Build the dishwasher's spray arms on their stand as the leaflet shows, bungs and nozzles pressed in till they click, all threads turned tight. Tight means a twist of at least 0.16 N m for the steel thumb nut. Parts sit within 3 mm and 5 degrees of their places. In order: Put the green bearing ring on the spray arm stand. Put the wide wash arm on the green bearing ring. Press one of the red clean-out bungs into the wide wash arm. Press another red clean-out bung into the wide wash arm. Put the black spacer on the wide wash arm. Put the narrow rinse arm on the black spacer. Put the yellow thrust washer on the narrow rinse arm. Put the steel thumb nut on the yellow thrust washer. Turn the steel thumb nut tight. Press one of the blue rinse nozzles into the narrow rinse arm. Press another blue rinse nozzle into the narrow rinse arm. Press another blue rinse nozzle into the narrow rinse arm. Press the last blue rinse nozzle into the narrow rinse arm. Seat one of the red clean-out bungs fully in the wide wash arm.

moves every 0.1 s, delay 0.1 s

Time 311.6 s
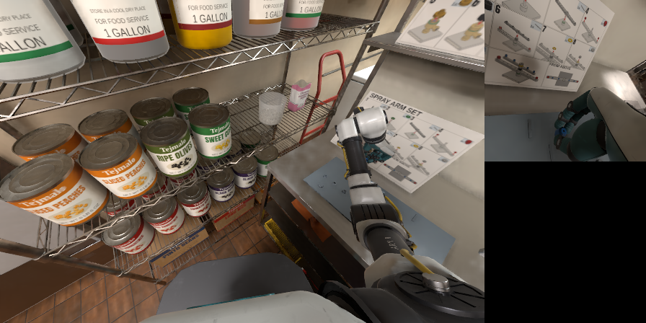C548 R632624358500600500600500495006t515534624i524555625m507556625r490542557l478542551e587605286

R522480496500508499500
R511489497500504499500
hold
hold
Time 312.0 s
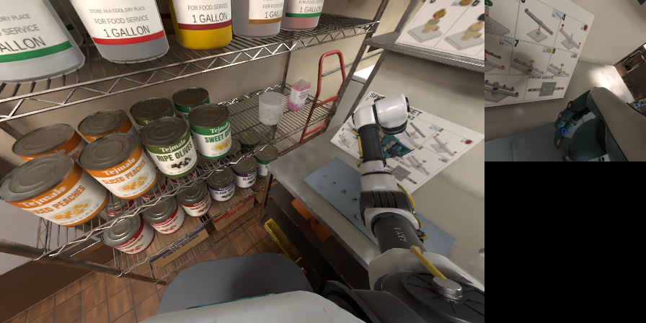C549 R641616357500600500599500483006t515534624i524555625m507556625r490542556l478542551e590597290

Ri498493498r500501499
hold
B500499498
B500495490
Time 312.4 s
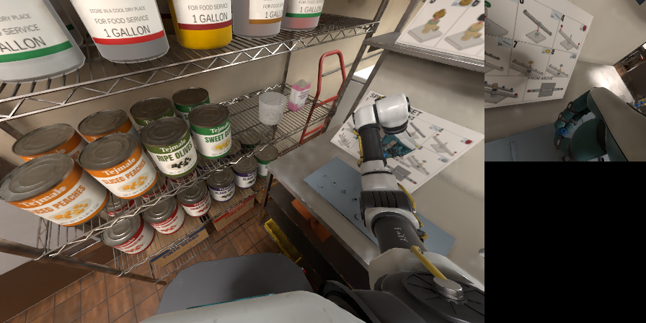C549 R642616357500600500599500483006t515534624i524555626m507556625r490543556l478542551e590597290

B500490479
B500485468
B499481458
B498476448
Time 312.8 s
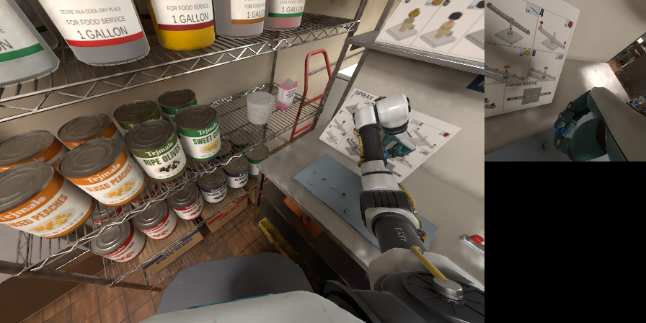C549 R642616357500600500599500483006t515534624i524555626m507556625r490543556l478542551e589597291

B498472440
B498469433
B498468428
B498466424
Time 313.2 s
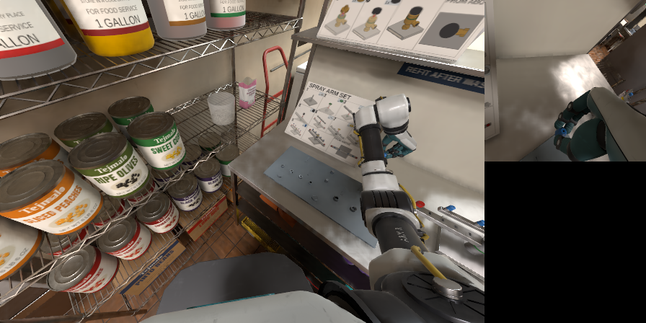C549 R642616357500600500599500483006t515534624i524555626m507556625r490543556l478542551e591597290

B497465423
Ri498492497 B497463421
B497465423
B498466426
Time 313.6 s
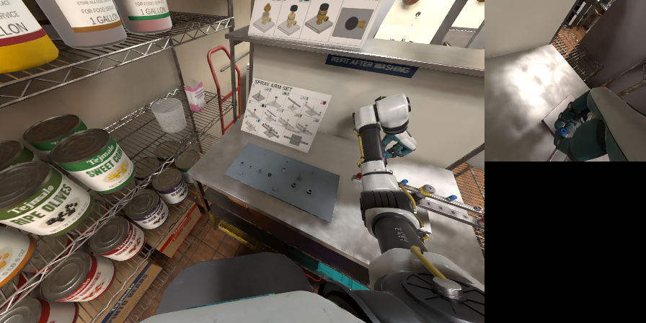C549 R642616357500600500599500483006t515534624i524555626m506556625r490543556l478542551e587597292

B498468430
B498471436
B498474444
B499478452
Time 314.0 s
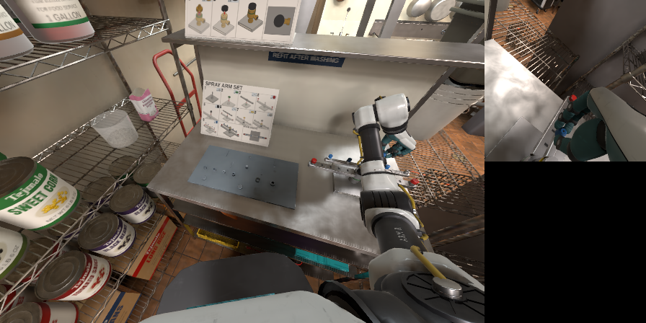C549 R641616357500600500599500483006t515534624i524555626m506556625r490543556l478542551e587598292

B499482461
B500487472
B500492483
hold
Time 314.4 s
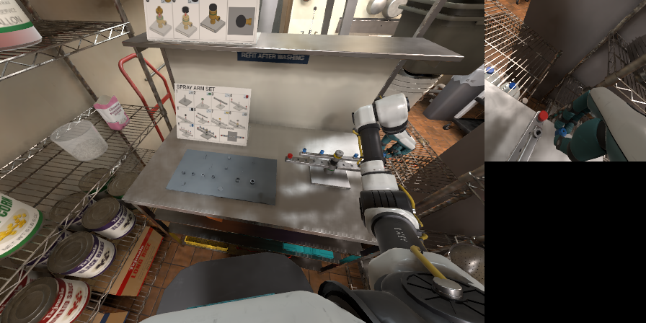C548 R641616357500600500599500483006t515534624i524555626m506556625r490543556l478542551e589598290

hold
hold
hold
hold
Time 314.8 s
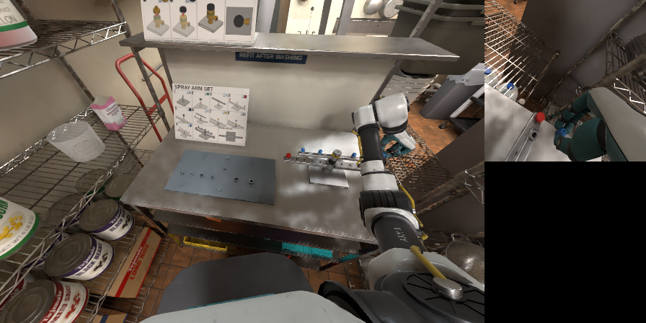C548 R641616357500600500599500483006t515534624i524555626m506556625r490543556l478542551e591598290

hold
hold
Rt502511497i498492496m500495498
hold
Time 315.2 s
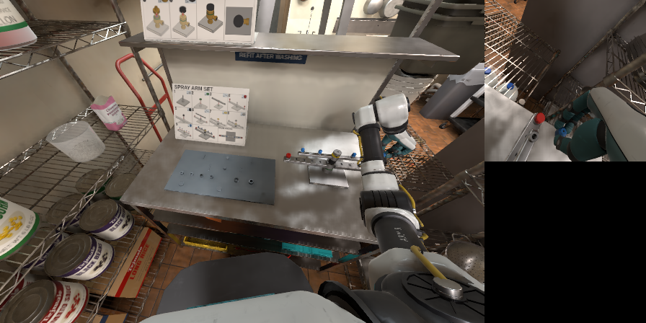C549 R642616357500600500599500483006t515534624i524555626m507556625r490543556l478542551e590597290

hold
R499499500
R498503505501500498500
R497508512502500497500
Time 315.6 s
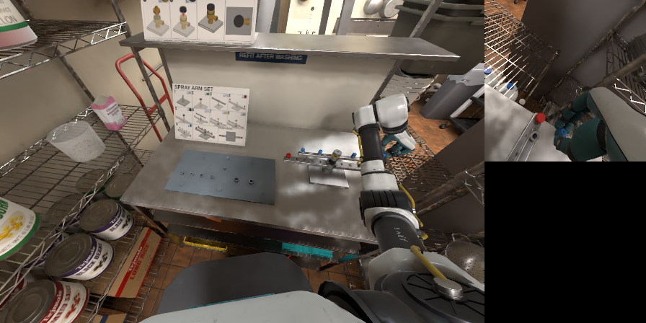C548 R642616358501600500599499483006t515534624i524554625m507556625r490543556l478542551e590597291

R497510515503499496500
R497509514503499496500
R498508508
R499507502
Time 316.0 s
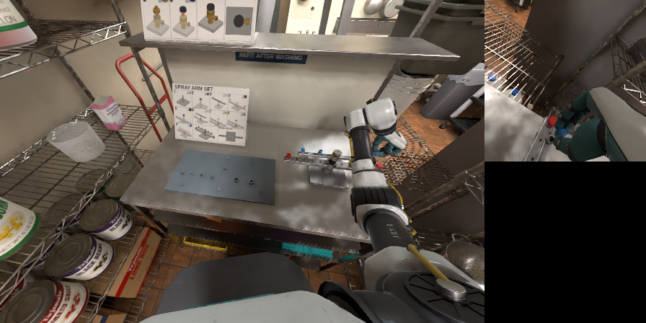C549 R641621364506600504599495484006t515534624i524554625m507556625r490543556l478542551e585598293

R499505499
R499504498
R499504498
R499504499
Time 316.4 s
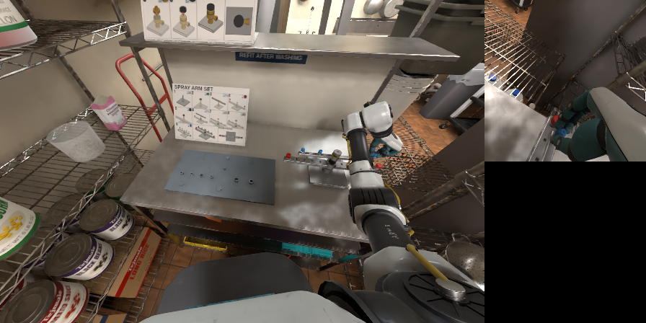C548 R641624364506600504599495484006t515534624i524554625m507556625r490543556l478542551e585599293

R498503499
R497502499
hold
R497500499
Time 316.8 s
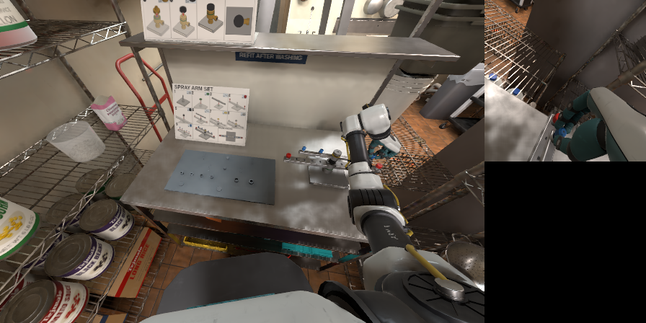C549 R641626364506600504599495484006t515534624i524554625m507556625r490543556l478542551e585600293

Rt502513496
R497500499t502514496i498492497m499495498
R497500499t502516494i497491496m499494497
R497500499t503516494i497490496m499493497
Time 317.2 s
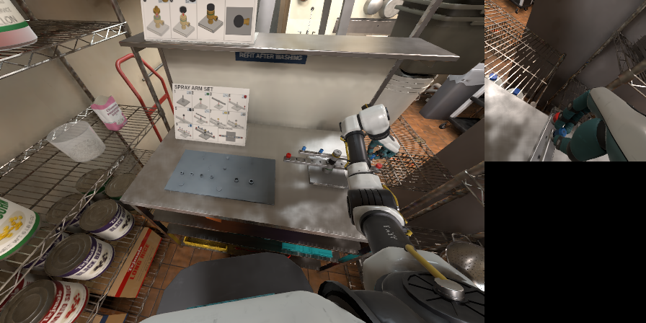C548 R640626364506600504599495484006t515534624i524554625m506556625r490543556l478542551e584600293

R499500499500500503500
R501500498501500506500
R502500498501500508500
R501501498501500507500
